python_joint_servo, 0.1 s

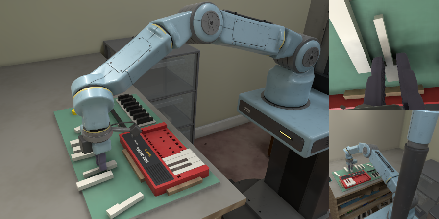R joints 2 66 16 53 -37 74 -14, 747 56 36, 0 0 -100, 10 -99 0, 14. Torso joints 524. Base. Camera 855 626 514, -39 -78 -49, -90 44 0
arm.servo_j([0.029, 1.160, 0.280, 0.916, -0.648, 1.292, -0.244])
arm.gripper.move(0.014)
torso.move(0.524)
base.move(0.000, 0.000, 0.000)

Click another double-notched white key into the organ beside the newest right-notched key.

arm.servo_j([0.030, 1.163, 0.279, 0.915, -0.647, 1.289, -0.245])
